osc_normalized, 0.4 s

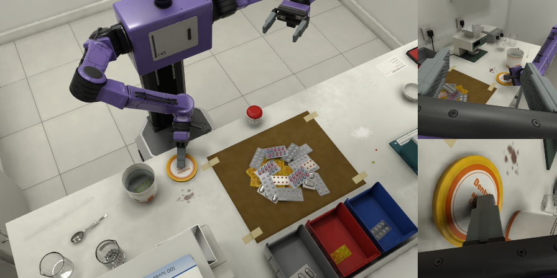R 536 -180 21, 68 -40 -61, 53 -31 79, 0. L 428 249 374, 51 -86 -7, -86 -50 -14, 94. Camera 1092 -360 1181, -45 24 -86, 47 88 0

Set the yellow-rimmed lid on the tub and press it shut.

[-0.200, 0.002, -0.003, -0.001, 0.006, 0.001, 0.99, 0.000, 0.000, 0.000, 0.000, 0.000, 0.000, -1.00]
